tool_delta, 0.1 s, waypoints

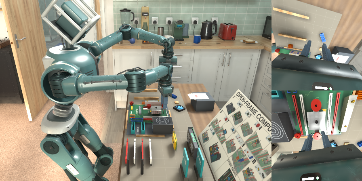R 155 592 1084, 1 100 0, -18 0 98, 31. L 202 516 1345, 1 100 0, 100 -1 -2, 38. Base. Camera 683, 0 42 91, 100 0 0

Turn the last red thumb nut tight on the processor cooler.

R500500500500500474500 L500500500 B500500500
